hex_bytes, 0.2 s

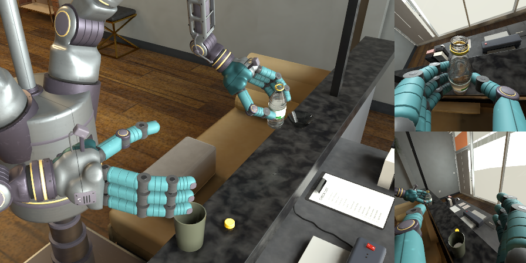R -72 530 717, 93 7 37, 36 12 -93, 202, tips 0 -119 232, 37 116 235, 0 116 235, -37 116 235. L 289 710 1294, 76 61 -22, -50 34 -79, 55, tips 0 42 231, 37 -36 234, 0 -42 234, -37 -37 234. Camera 874, 0 54 84, 100 0 0

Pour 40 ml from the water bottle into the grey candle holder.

8008018008008008000008008008008008008008008008008008008007645C98548A07B3784CC9800800800800800800800800800800800800
